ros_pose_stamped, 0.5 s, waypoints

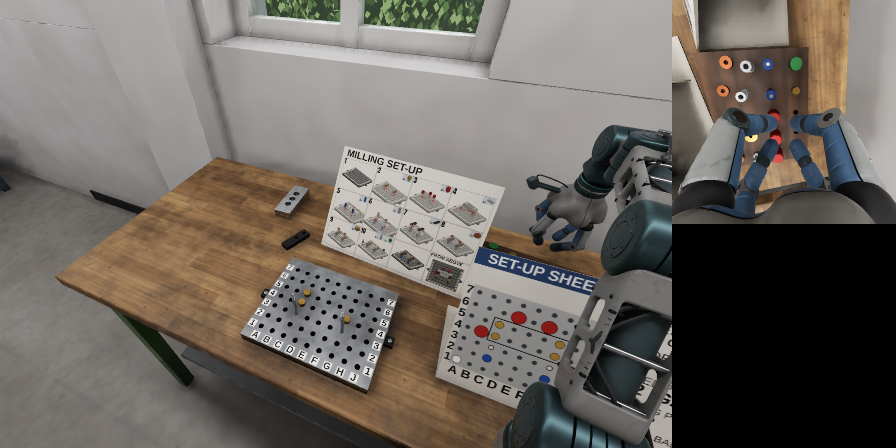R 705 -63 1019, 11 4 -99, 60 -80 4, 30, tips 0 -25 157, 24 0 157, 0 25 157, -24 0 157. Base. Head 24 43. Camera 16 197 1552, 67 30 -68, 41 -91 0
pose: {position: {x: 0.7055, y: -0.0626, z: 1.0191}, orientation: {x: 0.946, y: 0.320, z: 0.058, w: 0.001}}
gripper: {position: 0.0302}
thumb: {thumb_x: 0.0000, thumb_y: -0.0245, thumb_z: 0.1571}
index: {index_x: 0.0243, index_y: 0.0000, index_z: 0.1570}
middle: {middle_x: 0.0000, middle_y: 0.0247, middle_z: 0.1570}
ring: {ring_x: -0.0243, ring_y: 0.0000, ring_z: 0.1571}
base: {forward: 0.0000, left: 0.0000, turn_left: 0.000}
head: {pan: 0.420, tilt: 0.750}

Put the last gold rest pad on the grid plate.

pose: {position: {x: 0.7505, y: -0.0299, z: 0.9329}, orientation: {x: 0.922, y: 0.388, z: 0.003, w: -0.001}}
gripper: {position: 0.0303}
thumb: {thumb_x: 0.0000, thumb_y: -0.0246, thumb_z: 0.1570}
index: {index_x: 0.0244, index_y: 0.0000, index_z: 0.1570}
middle: {middle_x: 0.0000, middle_y: 0.0248, middle_z: 0.1569}
ring: {ring_x: -0.0244, ring_y: 0.0000, ring_z: 0.1571}
base: {forward: -0.0001, left: 0.0000, turn_left: 0.000}
head: {pan: 0.418, tilt: 0.750}
